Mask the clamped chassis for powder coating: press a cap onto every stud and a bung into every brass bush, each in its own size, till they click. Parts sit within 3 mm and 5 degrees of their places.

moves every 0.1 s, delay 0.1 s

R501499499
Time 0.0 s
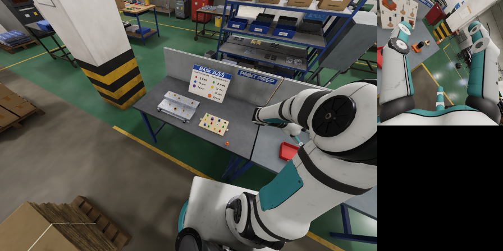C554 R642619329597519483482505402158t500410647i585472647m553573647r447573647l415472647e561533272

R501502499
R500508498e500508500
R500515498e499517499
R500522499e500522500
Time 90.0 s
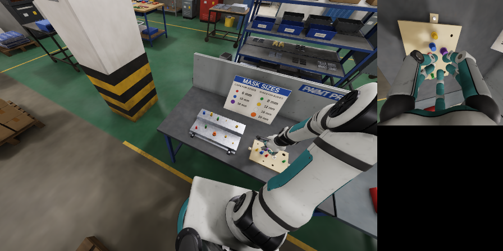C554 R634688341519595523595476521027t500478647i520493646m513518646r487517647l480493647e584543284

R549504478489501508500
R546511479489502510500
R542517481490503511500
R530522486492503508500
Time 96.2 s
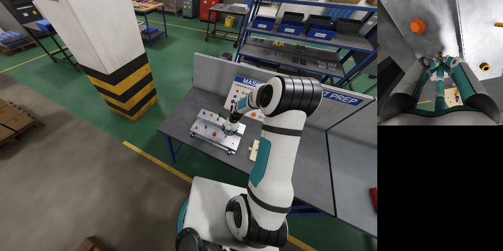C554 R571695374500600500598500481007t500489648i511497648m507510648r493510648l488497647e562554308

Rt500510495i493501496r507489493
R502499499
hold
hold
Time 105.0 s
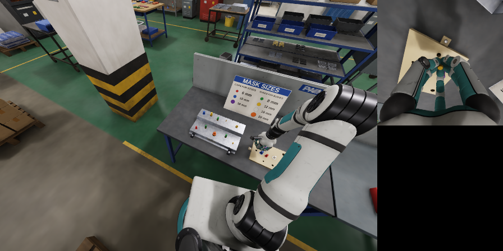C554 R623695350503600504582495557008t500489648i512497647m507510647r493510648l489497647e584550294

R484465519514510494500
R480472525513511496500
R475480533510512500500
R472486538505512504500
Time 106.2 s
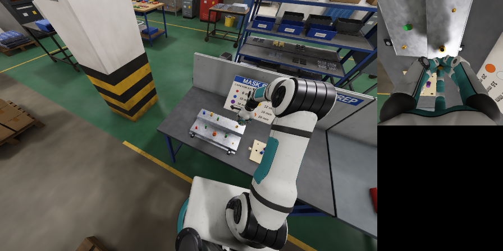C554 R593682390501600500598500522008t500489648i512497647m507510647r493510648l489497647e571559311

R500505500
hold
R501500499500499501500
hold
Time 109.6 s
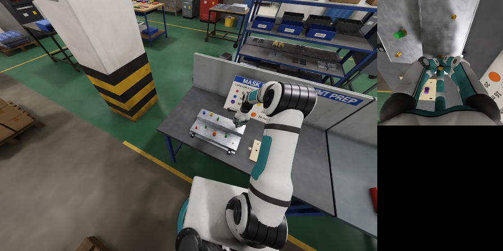C554 R593691391503600498597498523007t500489647i511497646m507510647r493510647l489497646e571564316

Ri486504492m490487491r510486490l514504492
R500509498
hold
hold
R500505498
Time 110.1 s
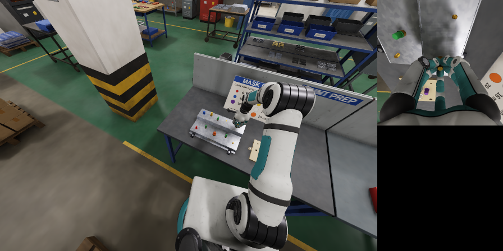C554 R593692392503600498597498523007t500489647i511497646m507509647r493510647l489496646e571565317

R500501498
R500499498
R500498498
R500497498
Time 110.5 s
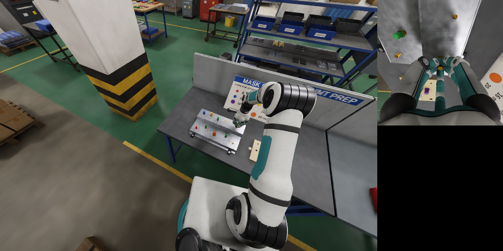C554 R592692391502600497597498523007t500489647i511497646m507510647r493510647l489496647e571564316

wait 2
R500498499t500506497i493502496m495493496r505492496l507502496
R500499499t500499500i499500500m499500500r500499500l500500501
Ri501500500m500501500r500501500l499500500
R501497499m500500499r500500499
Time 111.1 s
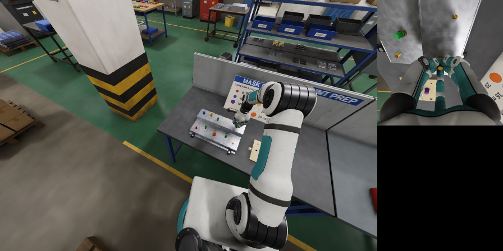C554 R592692391502600498597498523009t500488648i512496647m508510648r493511648l488496647e571564315

R501490499t500500499i501500499m501500499r500500499l500500499
R502481497t500499499m501501499r500500499l499499499
R508473488503500500500t500495499i505498499m503504499r497504499l496498499
R516471479506500499500t500498500i501499500m500501500r499501500l499499500
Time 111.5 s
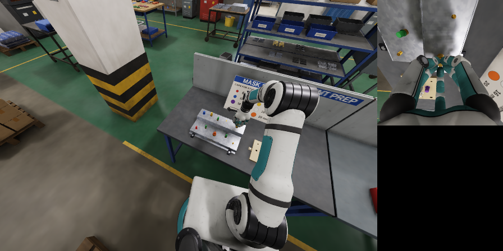C554 R593688390502600497597498523011t500487647i513496646m508511647r492511648l487496647e571562314

R523478469510498497500t500497500i504498501m501502500r498503500l496499500
R527487464513496495500t500495500i506498501m503504500r497504500l494499500
R528493463514495494500t500492500i509497500m505506500r495506499l492498500
R527496463512493493500i506498500
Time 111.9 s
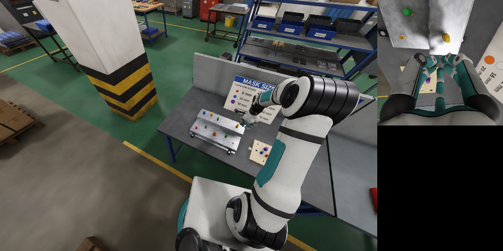C554 R602679379506599512596491525019t500483647i517494647m510514647r490514647l483495646e572549300

R528499462509491492500i503499500
R530500461504490492500
R531503461497491496500
R530507463491491500500
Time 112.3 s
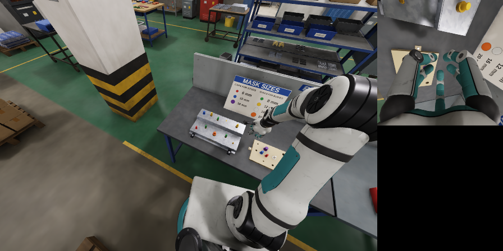C554 R614678364514595527591477535031t500476647i523493647m514519647r486519646l477493647e574542288

R528514466487492503500
R526520470486493505500
R521528476487494506500
R516534481489495507500
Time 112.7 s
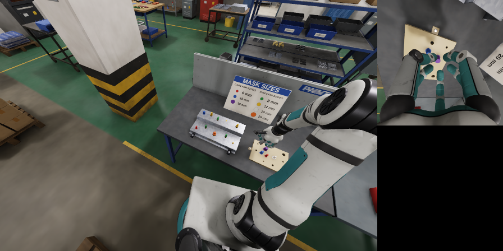C554 R626684350508599512586487549032t500476647i523493647m514519647r486519646l477493647e582545288

R509533488492497505500
R504528493496498503500
R501520497498499501500
R500512498
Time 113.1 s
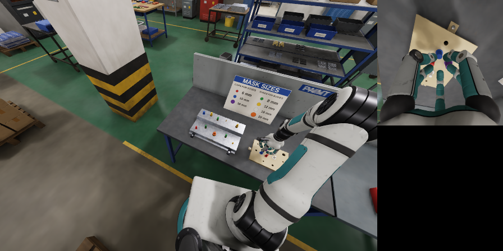C554 R631698344500600500584500554032t500476647i523493647m514519647r486519646l477493647e592554295

R500505499
hold
hold
hold
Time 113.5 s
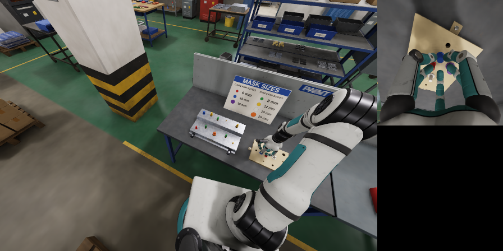C554 R631701343500600500584500554032t500476647i523493647m514519647r486519646l477493647e593556297

hold
hold
R499499500
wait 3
R499506499t500502499i499501499m498498499r501499499l502500499
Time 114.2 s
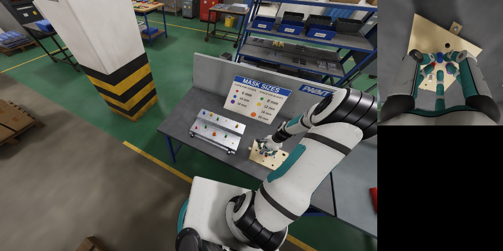C554 R631701344500600500584500554032t500476647i523493647m514519647r486519646l477493647e593556297

R499513499t500505498i494502497m495494497r503495498l507502497
R499514499t500502500i499500500m498498500r500499500l501500500
R500512499t500503501i497501501m498497501r502498501l503501501
R500508499t500503501m498498501r501498501l502501501
